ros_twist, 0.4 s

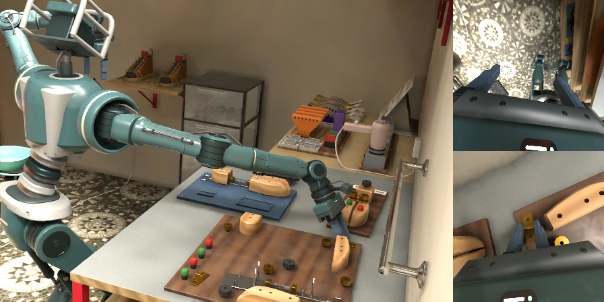R 467 -780 28, 13 -56 -81, -97 -26 2, 22. L 301 288 316, 0 0 -100, 0 -100 0, 110. Base. Camera -756 -1481 728, 68 66 -32, 72 -69 7

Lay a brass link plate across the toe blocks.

right_twist: {linear: {x: 0.000, y: 0.002, z: 0.017}, angular: {x: 0.00, y: 0.02, z: 0.02}}
right_gripper: {position: 0.010}
left_twist: {linear: {x: 0.000, y: 0.000, z: 0.000}, angular: {x: 0.00, y: 0.00, z: 0.00}}
left_gripper: {position: 0.110}
cmd_vel: {linear: {x: 0.000, y: 0.000}, angular: {z: 0.000}}
